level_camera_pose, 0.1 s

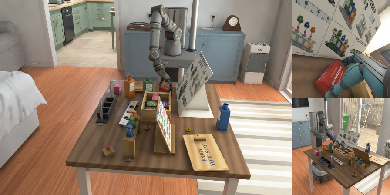R 132 632 1424, 0 100 0, 65 0 -76, 81, tips 12 -11 103, 17 90 104, 4 89 105. Base. Camera 692, 1 44 90, 100 -1 0
R533658606500600500565500424081t500500500i500500500m500500500 B500500500

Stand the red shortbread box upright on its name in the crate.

R533659606500600500565500424081
